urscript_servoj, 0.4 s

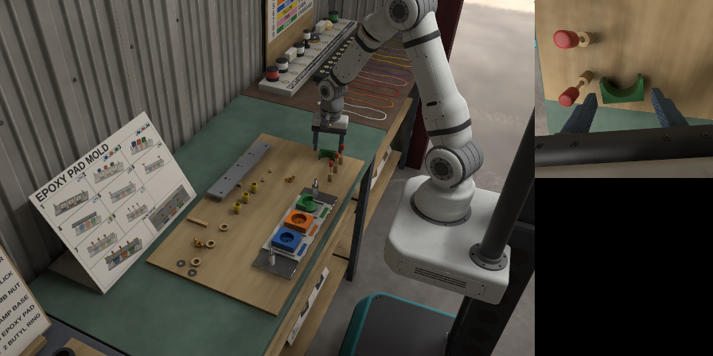R joints 24 26 125 0 30 -125, 444 -172 50, -1 1 -100, 98 18 -1, 70. Torso joints 512. Base. Camera 96 1122 986, 31 -71 -63, -92 -40 0
servoj([0.4225, 0.4456, 2.1785, 0.0066, 0.5259, -2.1754])
rq_move(92)
set_torso([0.512])
set_base([0.000, 0.000, 0.0000])

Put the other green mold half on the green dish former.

servoj([0.4255, 0.4759, 2.1829, 0.0066, 0.4908, -2.1801])
